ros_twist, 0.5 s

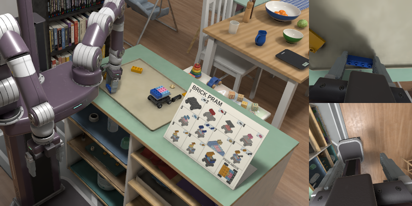R 348 -219 267, 0 0 -100, 0 -100 0, 94. L -119 459 26, -3 -10 -99, 96 -29 0, 62. Base. Camera 1178 -671 1283, -51 60 -61, 70 71 11

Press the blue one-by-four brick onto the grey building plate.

right_twist: {linear: {x: -0.001, y: 0.000, z: 0.000}, angular: {x: 0.00, y: 0.00, z: 0.00}}
right_gripper: {position: 0.094}
left_twist: {linear: {x: 0.056, y: 0.041, z: 0.065}, angular: {x: 0.01, y: 0.00, z: 0.05}}
left_gripper: {position: 0.052}
cmd_vel: {linear: {x: 0.000, y: 0.000}, angular: {z: 0.000}}
